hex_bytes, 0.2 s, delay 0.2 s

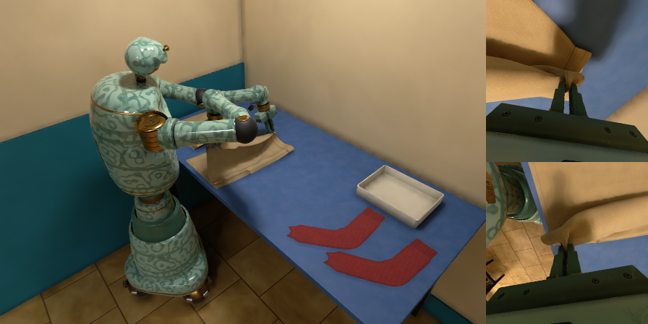R -140 791 1187, -1 100 -1, 77 1 64, 5. L 114 892 1438, 28 95 -13, 75 -14 65, 10. Base. Camera 1778, -2 61 80, 100 4 0

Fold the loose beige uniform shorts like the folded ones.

7F78057A88067F3801FFF7C38107CA7F47BB7FCF27800800800
